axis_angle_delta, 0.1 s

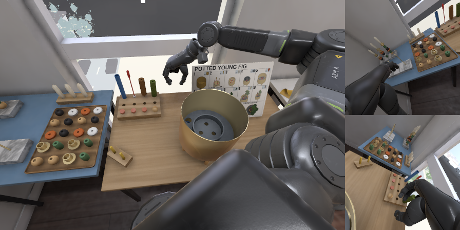R 444 -345 269, 0 0 -100, 70 72 0, 32, tips 15 23 124, 24 70 125, 6 70 125, -10 40 66, -22 39 59. L 372 402 339, 0 0 -100, -97 26 0, 96, tips 14 31 112, 21 -124 112, 4 -125 113, -13 -125 110, -29 -121 89. Base. Head -36 52. Camera 64 -45 676, 48 -36 -80, -59 -81 2

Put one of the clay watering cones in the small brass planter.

right position: 3.7 4.2 -4.2; rotation: 0.04 -0.03 1.00 4.4; thumb: 0.0 0.0 0.0; middle: 0.0 0.0 0.0; ring: 0.0 0.0 -0.1; little: 0.0 0.0 -0.1
left position: 0.0 0.0 0.0; rotation: -0.74 -0.67 0.01 0.1; thumb: 0.0 0.0 0.0; index: 0.0 0.0 -0.1; middle: 0.0 0.0 0.0; little: 0.0 0.0 0.0
base: 0.0 0.0 0.0
head: 0.1 0.0
